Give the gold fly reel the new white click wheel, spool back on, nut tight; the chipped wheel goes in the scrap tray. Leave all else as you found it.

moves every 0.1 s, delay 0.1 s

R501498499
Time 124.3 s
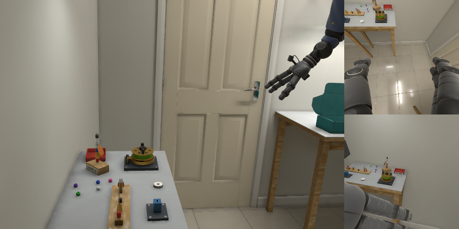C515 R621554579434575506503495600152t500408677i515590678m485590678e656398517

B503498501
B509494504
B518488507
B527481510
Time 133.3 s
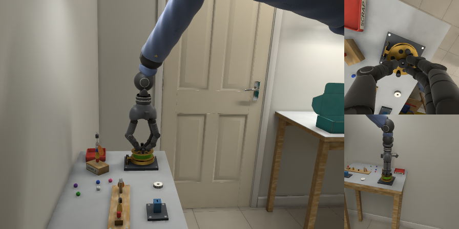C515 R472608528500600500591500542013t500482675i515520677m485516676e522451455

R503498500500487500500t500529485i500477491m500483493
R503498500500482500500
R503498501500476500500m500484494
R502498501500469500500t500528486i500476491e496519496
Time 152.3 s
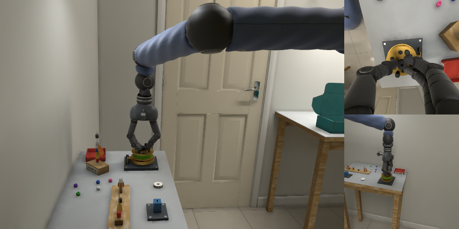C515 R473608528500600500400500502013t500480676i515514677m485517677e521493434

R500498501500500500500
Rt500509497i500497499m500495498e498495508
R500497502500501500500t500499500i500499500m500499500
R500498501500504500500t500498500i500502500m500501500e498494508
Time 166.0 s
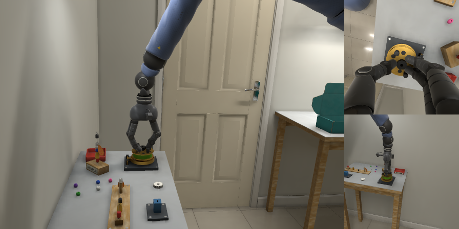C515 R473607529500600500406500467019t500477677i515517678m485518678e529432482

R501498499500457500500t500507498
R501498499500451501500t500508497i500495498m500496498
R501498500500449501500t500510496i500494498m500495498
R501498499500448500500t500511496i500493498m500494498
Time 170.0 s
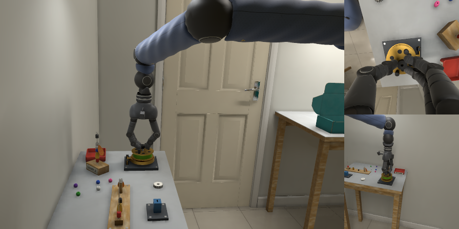C515 R473606529500600500400500504013t500480676i515514677m485518677e521486436

R502481500e499473507
R503475501e499467508
R504474505
R506486514500504500500
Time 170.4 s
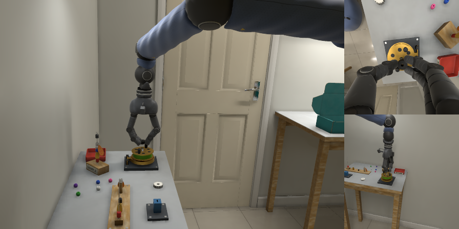C515 R473598529500600500400500504013t500480676i515515677m485518677e521475437

R510504524500508500500
R512518533500511500500
R514525538500512500500
R515527537500512500500e493517538
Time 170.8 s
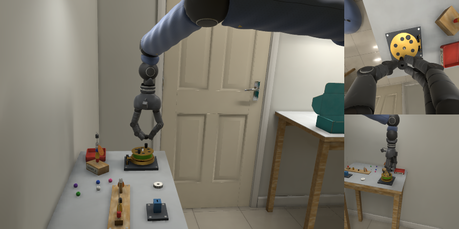C515 R476600539500600500401500515013t500481676i515515677m485518677e519478444

R514526533500510500500
R510526522500507500500
R506526511
R503522503
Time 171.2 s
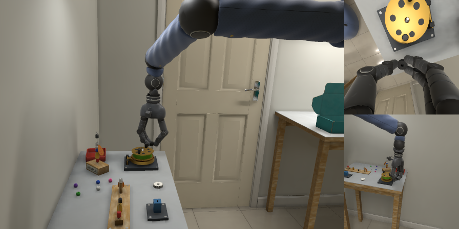C515 R482615553501600499404501530013t500481676i515515677m485518677e517487459

R501516500501500501500
R501511499
R502508499
R502504500
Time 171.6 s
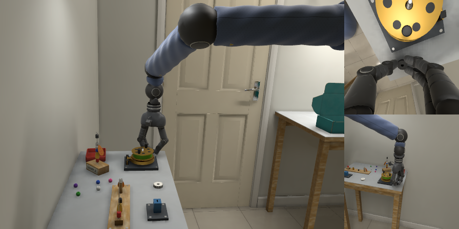C515 R482622554500600500405500530013t500481676i515515677m485518677e517491459

hold
R501499499
R501499499
Rt500510496i500494498m500493498
Rt500503499i500498500m500498500
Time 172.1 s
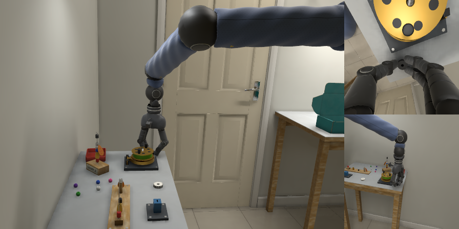C515 R482623554500600500405500530013t500481676i515515677m485518677e517492459

R501499499500499500500t500499500i500501500m500501500
Rt500498500i500502500m500502500
Rt500496500i500503499m500503499
R502499499500501501500t500495500i500504499m500504499
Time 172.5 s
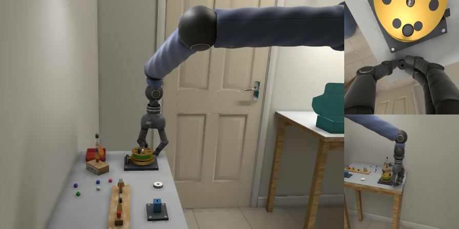C515 R482623554501600500404501529017t500479676i515517677m485520678e517492459

R502497500t500486500i500515500m500514500
R502489500t500474501i500523501m500522501e499493506
R501480499t500471500i500528501m500526501
R500472497t500473500i500528501m500527501
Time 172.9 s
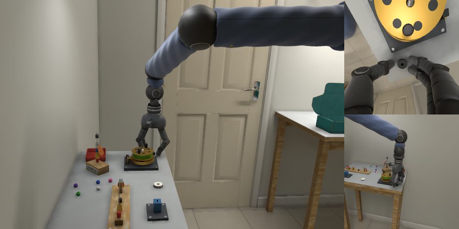C515 R482621554500600500405500530051t500461677i515534678m485536678e517489459

R500470496t500479500i500525500m500523500
R500475495t500488500i500516500
R500482494
R499486494500499499500
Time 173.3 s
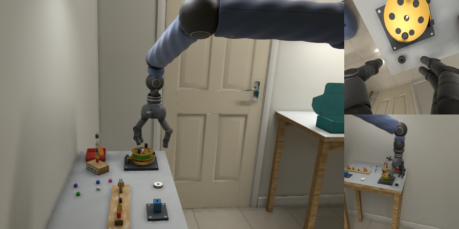C515 R481610552500600500405500530101t500437677i515561678m485561678e518483455

R499488493
R498489491500499500500
R498490490
R498491489500499500500
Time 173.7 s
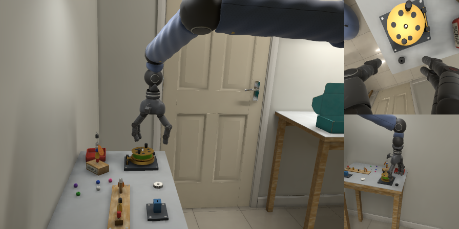C515 R480606549500600500404500528103t500436676i515562678m485562678e518480452

R498493489500498500500
R498493489e500496497
R498493489500499500500
R497493488500499500500
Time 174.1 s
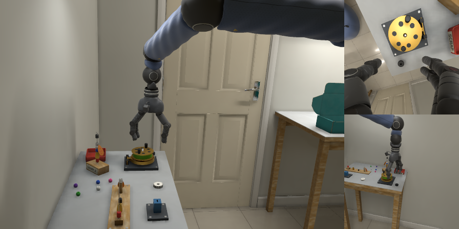C515 R478603544500600500404500527103t500436676i515562678m485562678e518477448

R498495488500499500500
R497492489500499500500
R498493489500499500500
R498493489
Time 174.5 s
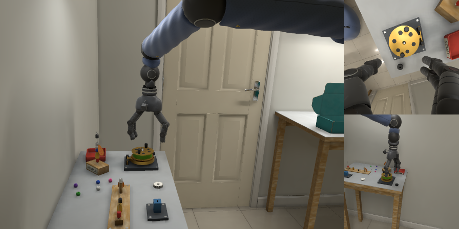C515 R477601540500600500403500525103t500436676i515562678m485562678e519476444

R498493489500499500500
R498492489
R498493489500499500500
R497494488500498500500
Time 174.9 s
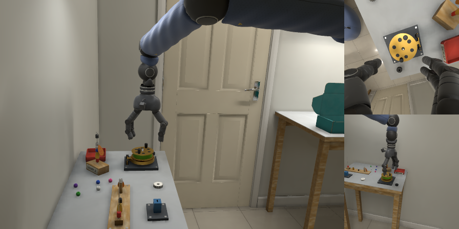C515 R475598535500600500403500524103t500436676i515562678m485562678e520475441

R497496488
R497501488500499500500
R498508490
R499518493
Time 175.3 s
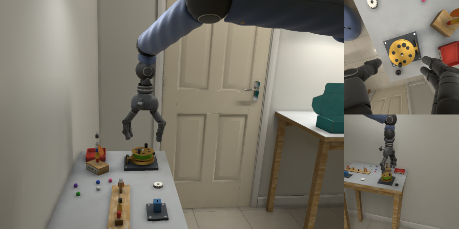C515 R473599530501600500402501522103t500436676i515562678m485562678e521476437

R500526496e498518507
R501525499
R502518500
R502512499500499501500
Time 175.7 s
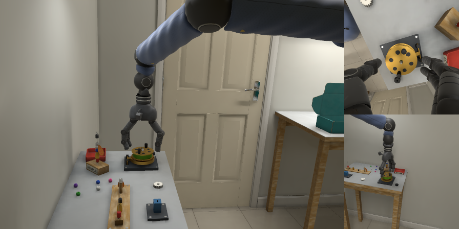C515 R473609529501600500402501522103t500436676i515562678m485562678e520481438

R503511499
R502505499
hold
R501498500
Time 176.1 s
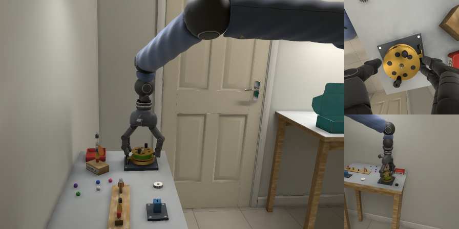C515 R473614529500600500402500521103t500436676i515562678m485562678e520484438

hold
hold
hold
Rt500508500i500495500m500495500
hold
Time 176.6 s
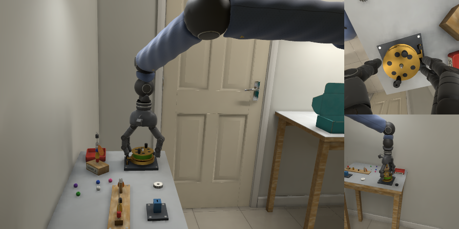C515 R473614529500600500402500521102t500438676i515561678m485562678e520484438

Rm500495500
Rt500501500i500495500m500495500
Ri500495500m500495500
Ri500495500m500495500
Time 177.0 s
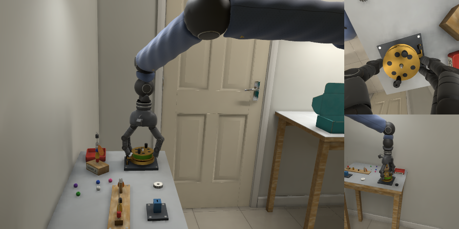C515 R473614529500600500402500521090t500443677i515555678m485555678e520484438

Rt500502500i500495500m500495500
Rt500503500i500495500m500495500
Rt500505500i500495500m500495500
Rt500505500i500495500m500495500
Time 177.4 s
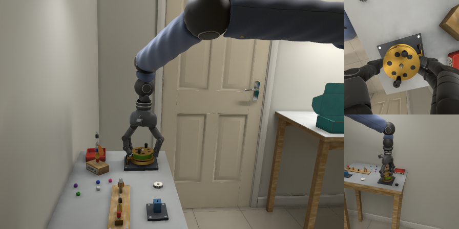C515 R473614529500600500402500521082t500446676i515550678m485550678e520484438

Rt500505500i500495500m500495500
Rt500499500i500499500m500495500
Rt500501500m500499500
Rt500505500i500496500m500497500
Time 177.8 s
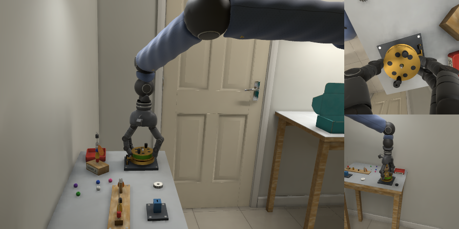C515 R473614529500600500402500521078t500446677i515548678m485546678e520484438

Rt500511499i500493499m500495499
Rt500514499i500490499m500492499
R501493499m500492499
R501484499t500514499i500490499m500491499
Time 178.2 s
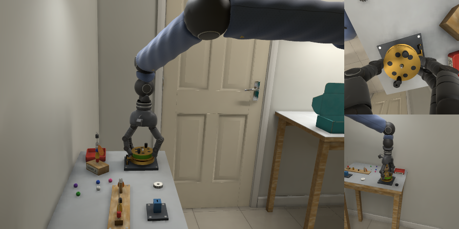C515 R473613529500600500402500521074t500449676i515547678m485545678e520484438

R501476499
R501471499m500491499e500484503
R501471495i500489499e501481500
R502474488e502487495
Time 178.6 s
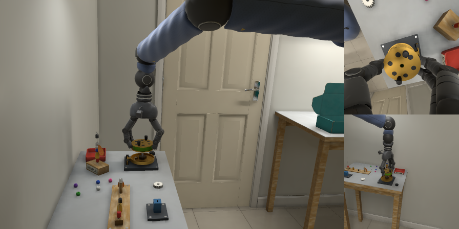C515 R473603528500600500402500521074t500450677i515547678m485545678e521476436

R502484477e504494486
R503498464e507500475
R504509454e509506470
R504512450e511509466
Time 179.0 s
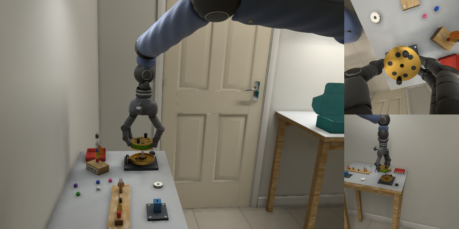C515 R473601514500600500402500521074t500450677i515546678m485545678e524474424

R503516454e510511471
R503520463e507514481
R503525476e503518491
R502528488e499520499
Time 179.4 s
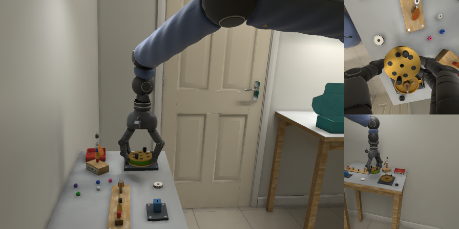C515 R474609499500600500402500521074t500450677i515546678m485545678e528477414

R501527496
R501521499
R502516499
R502510499
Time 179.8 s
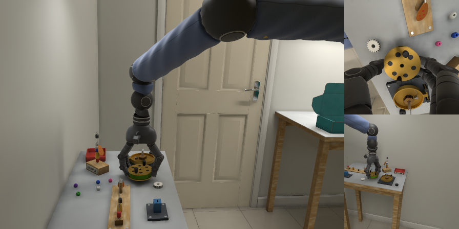C515 R473621497500600500402500521074t500450677i515546678m485545678e528486414

R502506500
hold
R501499500
hold
